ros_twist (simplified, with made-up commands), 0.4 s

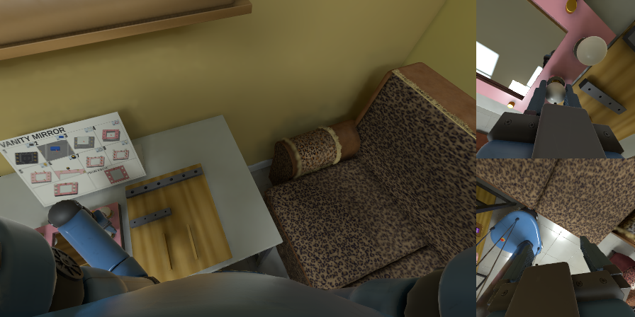R 31 -511 117, 0 0 -100, -40 -92 0, 94. L 277 485 72, 0 0 -100, 75 -66 0, 36. Base. Camera 100 3 884, 54 3 -84, 5 -100 0

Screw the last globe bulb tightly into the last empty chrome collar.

right_twist: {linear: {x: 0.000, y: 0.000, z: 0.000}, angular: {x: 0.00, y: 0.00, z: 0.00}}
right_gripper: {position: 0.094}
left_twist: {linear: {x: -0.001, y: 0.000, z: -0.001}, angular: {x: 0.00, y: 0.00, z: -1.98}}
left_gripper: {position: 0.031}
cmd_vel: {linear: {x: 0.000, y: 0.000}, angular: {z: 0.000}}
